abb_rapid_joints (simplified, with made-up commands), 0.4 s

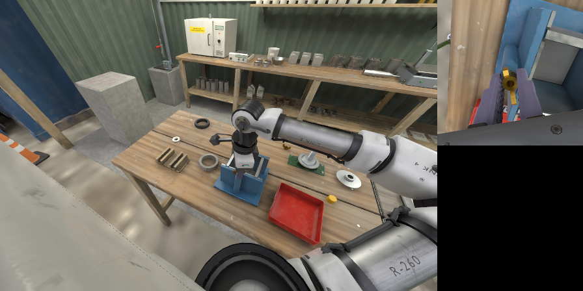R joints 50 107 -74 134 -67 89 -32, 540 116 144, -1 0 -100, 88 48 -1, 16. Torso joints 615. Base. Camera 243 38 561, 64 34 -69, 47 -88 0
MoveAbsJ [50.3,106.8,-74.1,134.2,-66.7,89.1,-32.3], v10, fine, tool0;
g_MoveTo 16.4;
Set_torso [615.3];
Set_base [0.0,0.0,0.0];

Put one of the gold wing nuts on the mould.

MoveAbsJ [50.3,106.5,-74.8,134.6,-67.3,88.7,-32.2], v20, fine, tool0;
g_MoveTo 0.1;
